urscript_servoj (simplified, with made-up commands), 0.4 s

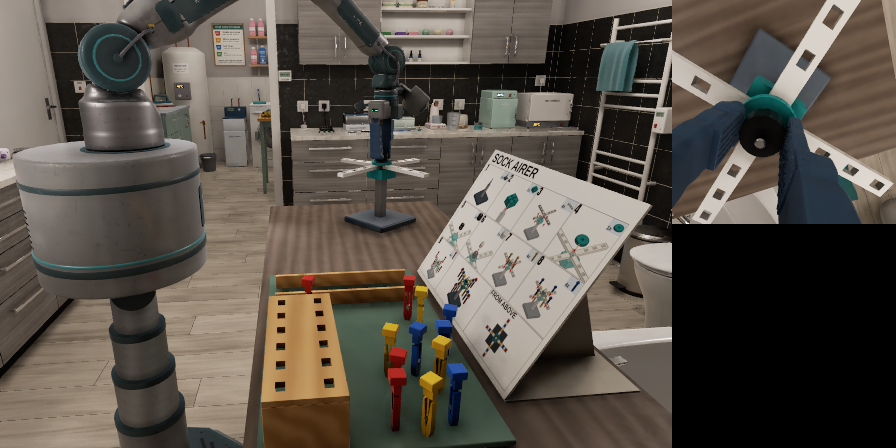R joints -3 53 78 0 50 62, 692 31 197, 0 0 -100, 86 51 0, 34. Torso joints 338. Base. Camera -20 -1060 413, 43 85 -31, 89 -46 -1
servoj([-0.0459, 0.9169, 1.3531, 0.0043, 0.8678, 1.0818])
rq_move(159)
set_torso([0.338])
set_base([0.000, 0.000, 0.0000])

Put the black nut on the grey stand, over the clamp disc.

servoj([-0.0261, 0.9202, 1.3539, -0.0056, 0.8561, 1.9546])
rq_move(186)
